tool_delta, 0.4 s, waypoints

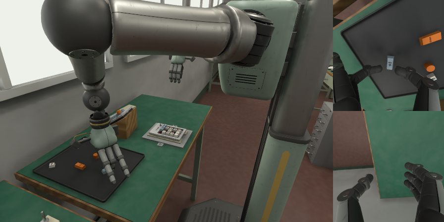R 75 306 1149, 1 100 0, -38 0 -92, 72, tips 0 -45 145, 23 44 147, 0 44 147, -23 44 147. L -188 449 537, 6 100 -8, -63 10 77, 24, tips 0 22 129, 23 -103 129, 0 -20 131, -23 -103 129. Base. Camera 479, 1 41 91, 100 -3 0

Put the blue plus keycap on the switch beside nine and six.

R500500500t500500500i500500500m500500499r500501501 L500500506500500500500t500500500i500500500m500500500r500500500 B500500500
